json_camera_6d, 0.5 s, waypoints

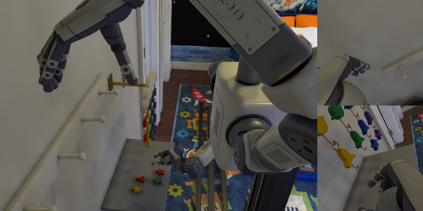R -16 264 1386, -90 29 32, 16 -45 88, 26, tips 15 18 124, 15 75 125, 6 43 74, -10 40 66, -22 39 59. L -100 -43 441, 0 85 53, 100 0 0, 96, tips 15 12 123, 21 -106 124, 4 -106 125, -13 -107 122, -28 -104 102. Base. Camera 1120, 0 -85 -53
{"right": {"position": [-0.016, 0.264, 1.386], "rotation": [-0.395, -0.845, -0.361, 0.164, -0.451, 0.877], "gripper": 0.026, "thumb": [0.015, 0.018, 0.124], "index": [0.015, 0.075, 0.125], "middle": [0.006, 0.043, 0.074], "ring": [-0.010, 0.040, 0.066], "little": [-0.022, 0.039, 0.059]}, "left": {"position": [-0.100, -0.043, 0.441], "rotation": [0.005, -0.535, 0.845, 1.000, 0.002, -0.005], "gripper": 0.096, "thumb": [0.015, 0.012, 0.123], "index": [0.021, -0.106, 0.124], "middle": [0.004, -0.106, 0.125], "ring": [-0.013, -0.107, 0.122], "little": [-0.028, -0.104, 0.102]}, "base": [0.000, 0.000, 0.000]}

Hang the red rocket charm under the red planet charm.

{"right": {"position": [-0.067, 0.353, 1.456], "rotation": [-0.865, -0.460, -0.201, 0.087, -0.531, 0.843], "gripper": 0.026, "thumb": [0.015, 0.018, 0.124], "index": [0.015, 0.075, 0.125], "middle": [0.006, 0.044, 0.073], "ring": [-0.010, 0.040, 0.066], "little": [-0.022, 0.039, 0.059]}, "left": {"position": [-0.100, -0.042, 0.440], "rotation": [0.005, -0.535, 0.845, 1.000, 0.002, -0.005], "gripper": 0.096, "thumb": [0.015, 0.012, 0.123], "index": [0.021, -0.106, 0.124], "middle": [0.004, -0.106, 0.125], "ring": [-0.013, -0.107, 0.122], "little": [-0.028, -0.104, 0.102]}, "base": [0.000, 0.000, 0.000]}
